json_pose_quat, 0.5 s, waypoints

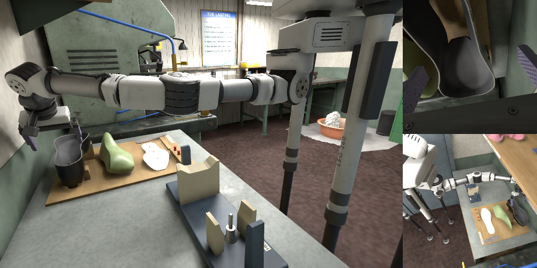R 960 32 137, 18 -43 -89, 92 39 0, 110. Base. Camera 527 656 366, -2 -94 -34, -100 4 -3
{"arm": {"position": [0.960, 0.032, 0.137], "rotation": [0.198, 0.537, 0.809, -0.132], "gripper": 0.110}, "base": [0.000, 0.000, 0.000]}

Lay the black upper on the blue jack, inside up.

{"arm": {"position": [0.952, 0.003, 0.095], "rotation": [0.200, 0.536, 0.809, -0.135], "gripper": 0.098}}
